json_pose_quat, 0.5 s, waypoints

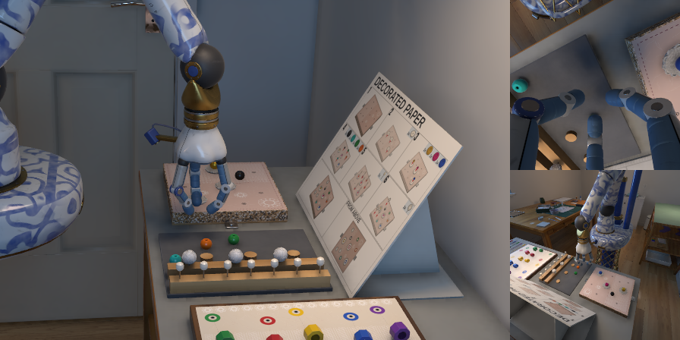R 433 3 853, 0 0 -100, 83 56 1, 28, tips 0 -22 146, 19 11 147, -19 11 147. Base. Camera 254 -1365 1474, 18 91 -37, 98 -18 5
{"arm": {"position": [0.433, 0.003, 0.853], "rotation": [0.002, 0.470, 0.882, 0.002], "gripper": 0.028, "thumb": [0.000, -0.022, 0.146], "index": [0.019, 0.011, 0.147], "middle": [-0.019, 0.011, 0.147]}, "base": [0.000, 0.000, 0.000]}

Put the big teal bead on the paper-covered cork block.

{"arm": {"position": [0.384, -0.094, 0.841], "rotation": [0.000, 0.477, 0.879, -0.002], "thumb": [0.000, -0.021, 0.146], "middle": [-0.019, 0.011, 0.146]}}
